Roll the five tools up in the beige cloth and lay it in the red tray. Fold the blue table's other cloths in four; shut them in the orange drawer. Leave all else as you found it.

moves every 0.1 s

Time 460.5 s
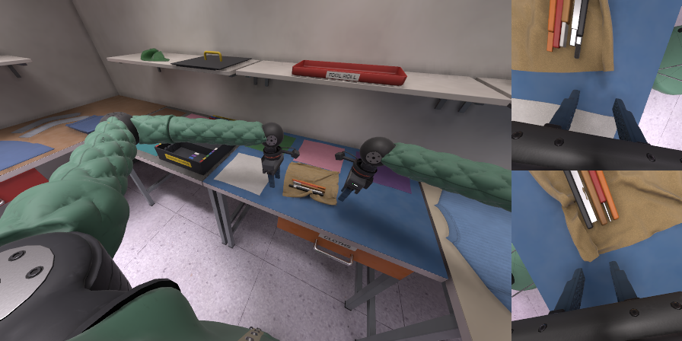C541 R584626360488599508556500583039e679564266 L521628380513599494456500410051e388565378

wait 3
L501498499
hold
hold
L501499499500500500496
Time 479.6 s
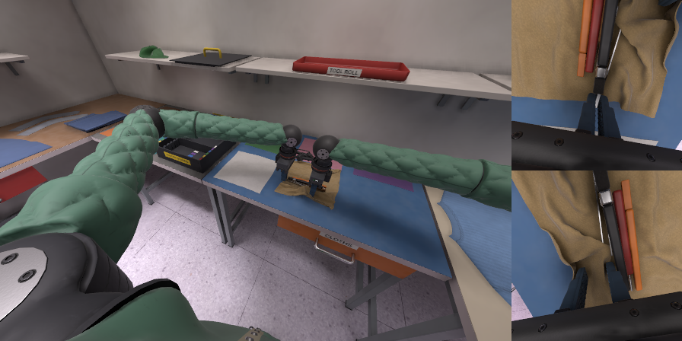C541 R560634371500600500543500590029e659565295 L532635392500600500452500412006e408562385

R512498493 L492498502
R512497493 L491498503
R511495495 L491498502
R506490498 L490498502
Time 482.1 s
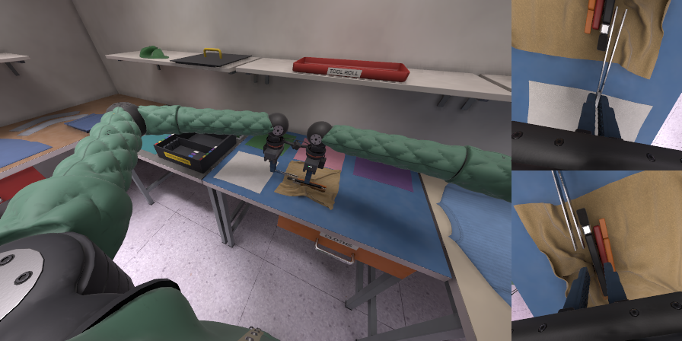C541 R556627382500600500543500590023e653562302 L520625396500600500456500410006e395559381

R495505503
R495507503500499500497
R497507501
R499507500
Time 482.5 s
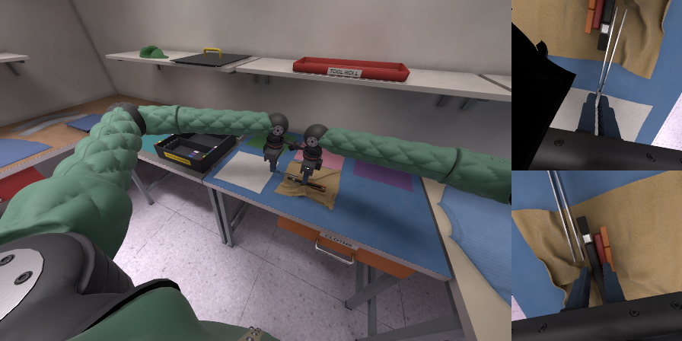C541 R554630383500600499542500591020e651564304 L520625396500600500456500410006e395559381

R500505499e497504502
R500504499
hold
hold
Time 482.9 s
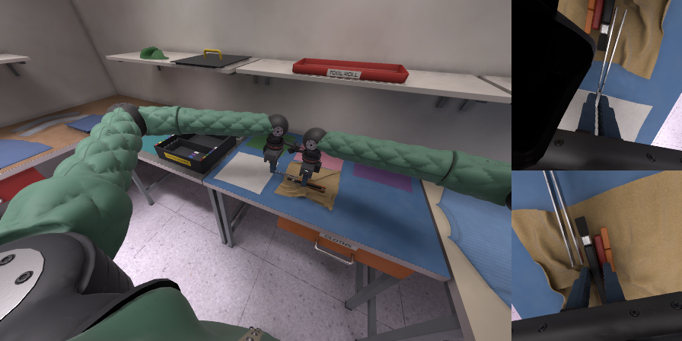C541 R554633384500600500542500591020e651565304 L520626396500600500456500410006e395559381

hold
hold
R501498498501500500496
hold
R500499499
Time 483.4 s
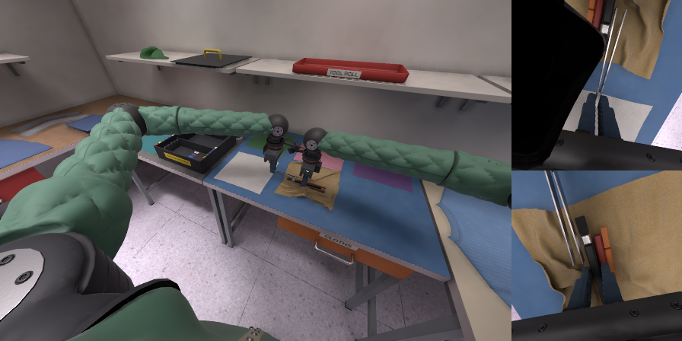C541 R554633383500600500542500591016e651565304 L520626396500600500456500410006e395559381

R500499500500500500496
hold
R500498499500500500497
hold
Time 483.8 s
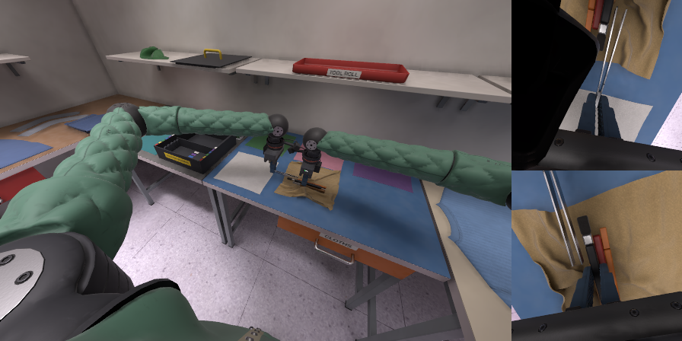C541 R554633384500600500542500591012e651565304 L520626396500600500456500410006e395559381

R500498498500500500497
R501499498
R501499499
hold
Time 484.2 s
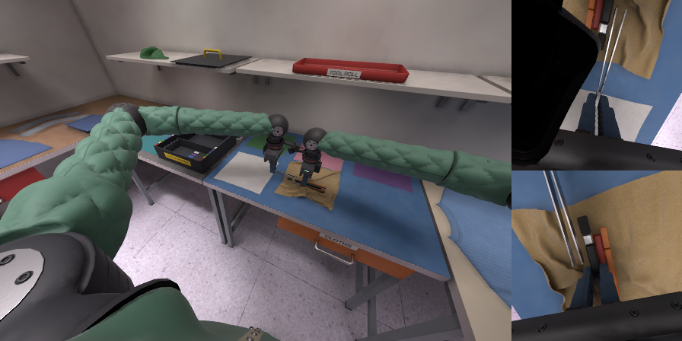C541 R554633384500600500542500591011e651565304 L520626396500600500456500410006e395559381

hold
hold
R501497497503500499500
R502495495506500497500
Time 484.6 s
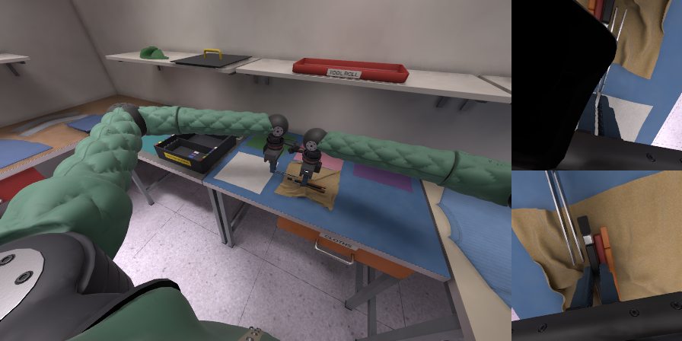C541 R554633383501600503542497591011e651565303 L520626396500600500456500410006e395559381

R503495493509500496500
R503497491511500495500
R503498489511500495500
R501499489510500495500
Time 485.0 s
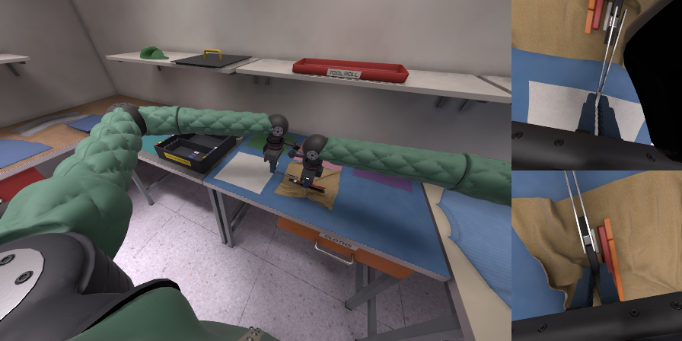C541 R555632380508598518541481589011e654563301 L520626396500600500456500410006e395559381

R501501491510500495500
R502502494509500495500e501499499
R502502497507500496500
R501502498505500498500
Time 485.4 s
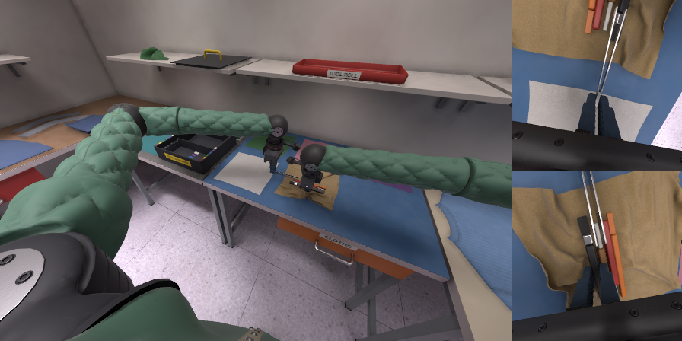C541 R556634378514595529540468586011e655562300 L520627396500600500456500410006e395559381

R501502499503500499500
hold
hold
hold
R500498498500500500504
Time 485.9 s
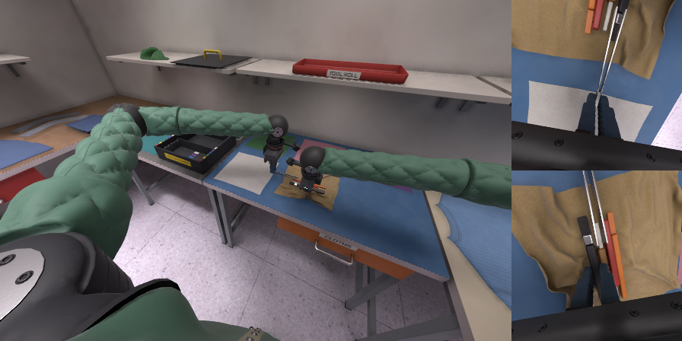C541 R556635378515594530540466585011e656563300 L520627396500600500456500410006e395559381

hold
R500499498501500500506
R500499498
R499496497
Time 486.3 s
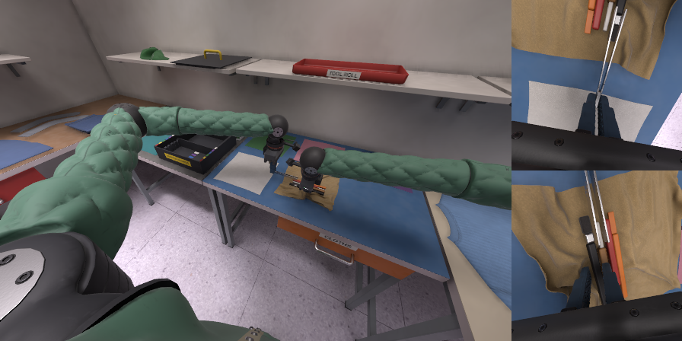C541 R556635378515594531540465585019e656563300 L520627396500600500456500410006e395559381

R499490496
R500486494499500500500
R501484491498500501500
R505487487497500502500 L503498498
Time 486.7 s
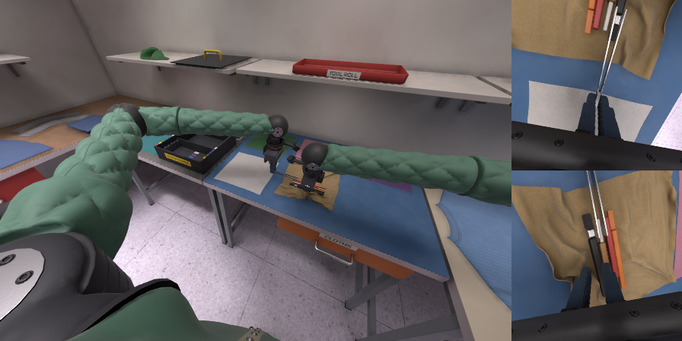C541 R556630375514595529540468586019e657560299 L520627396500600500456500410006e395559381

R511492484495500503500 L509498497
R515496482493500504500 L515499495
R516498481492500504500 L520500494
R516498481492501504500 L522500494500499500500
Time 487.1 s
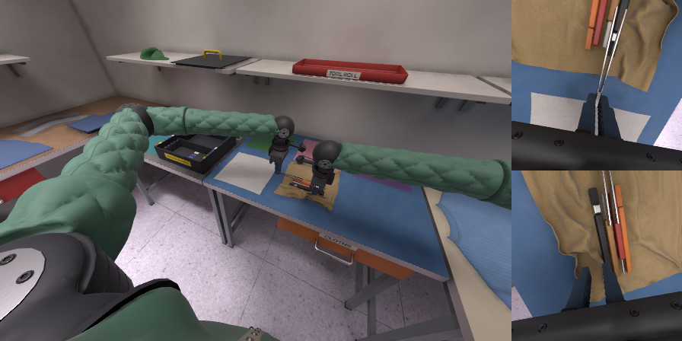C541 R561628368509598520541478588019e662560292 L527627395500600500457500410006e400560383

R516498481492501504500 L523499494
R516498481492500504500e512500484 L523499493
R515498481492500504500 L523499493
R514498481492501503500 L523499493
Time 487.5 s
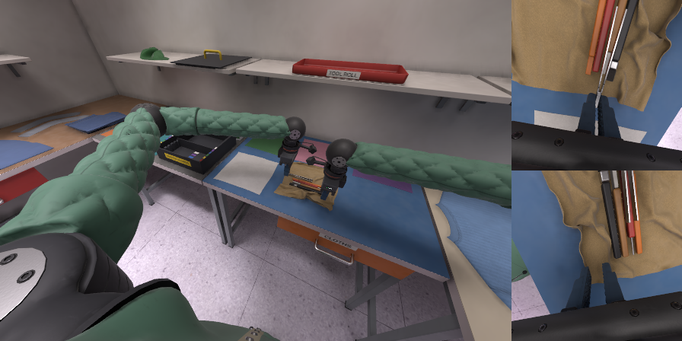C541 R568628360503600508543491590019e668560285 L536627392500600500457500410006e409561386

R513498482493500503500 L523500494500499500500e528501507
R512498486494500503500 L522502494
R509498490496500502500 L518505495
R505498494497501501500 L513507495
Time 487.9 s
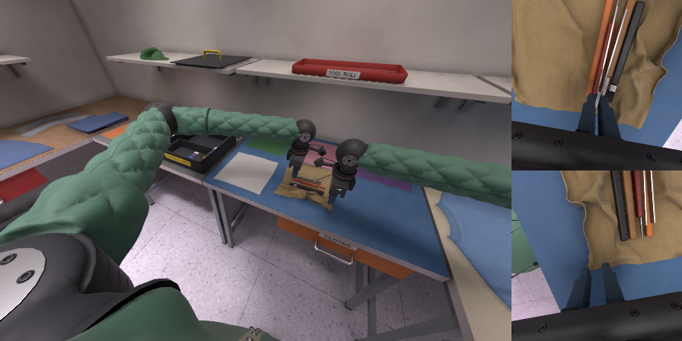C541 R572628355500600501543499590019e671560279 L544629390500600500458500409006e418561388

L508506496
R499499499500500500500 L504504497
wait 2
R500498499
hold
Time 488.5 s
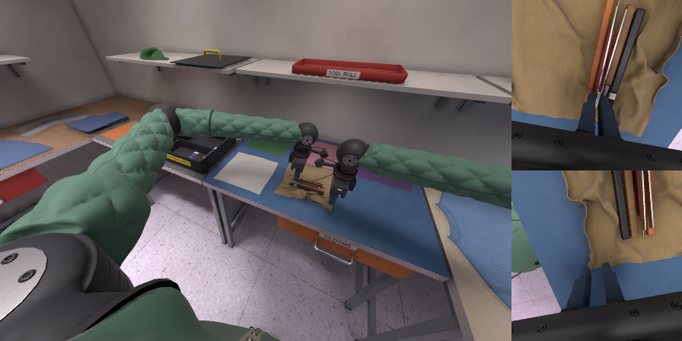C541 R572628355500600500544500590019e672560279 L546631390500600500458500409006e420563389

L500499499
L500501499
L500503499
L500505499
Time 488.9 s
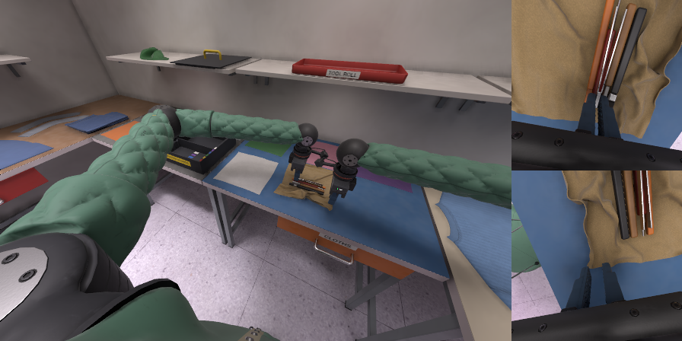C541 R572628355500600500544500590019e672560279 L546632390500600500458500409006e420563389

L500504499
L500503499
L500501499500500500503
hold
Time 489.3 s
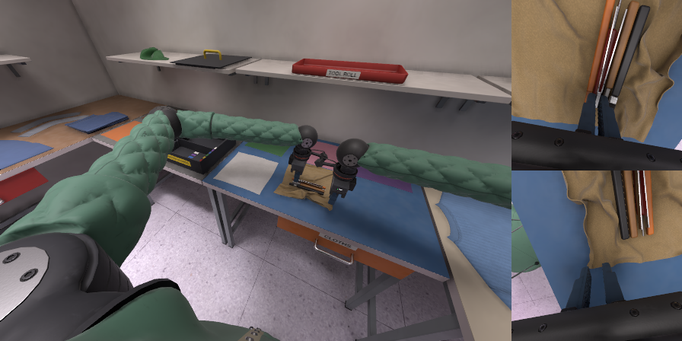C541 R572628355500600500544500590019e672560279 L546634390500600500458500409007e421564389

L499499499500500500507
hold
L500498499
L500497499
